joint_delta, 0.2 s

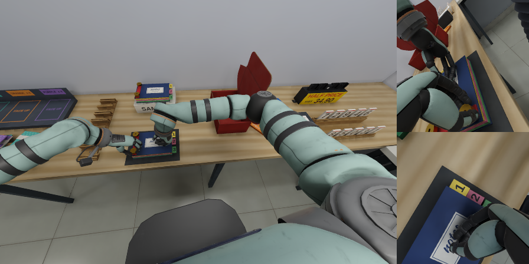R joints 78 28 -76 96 -136 84 -5, 462 64 52, 33 71 -62, -27 -56 -78, 4, tips 13 31 105, 18 48 105, 4 47 105. L joints 52 64 -56 111 108 -60 -18, 429 158 50, -1 0 -100, -16 99 0, 12, tips 17 -28 104, 18 -50 104, 4 -54 105. Torso joints 232. Base. Camera 135 -19 545, 54 -17 -82, -25 -97 4

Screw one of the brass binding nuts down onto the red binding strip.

R492497496493493491501513t500500499i500501500m499528505 L513488500473545466446488t488479490i499507497m501512495 B500500500
